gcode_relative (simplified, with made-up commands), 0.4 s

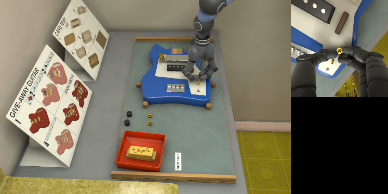R 680 -290 62, -1 1 -100, -77 -63 0, 4, tips 0 -16 159, 15 15 160, -15 6 158. Base. Camera 490 762 911, 29 -68 -67, -93 -35 -5

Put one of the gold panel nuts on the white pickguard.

G91 G1 X4.6 Y2.3 Z-0.1 A-0.4 B-0.4 C-39.3 S0.0
M100 (index) 0.0 1.9 1.0
